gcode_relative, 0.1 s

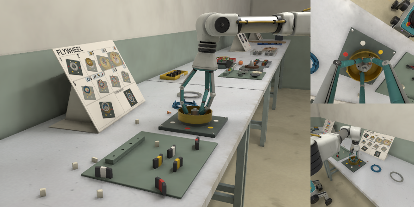R 498 -428 39, 5 9 -99, 5 99 9, 27, tips 0 -6 200, 6 4 200, -40 23 200. Base. Camera 207 598 356, 39 -88 -26, -91 -41 0

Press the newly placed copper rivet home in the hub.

G91 G1 X-0.3 Y-0.1 Z-1.8 A0.0 B0.0 C0.0 S26.3
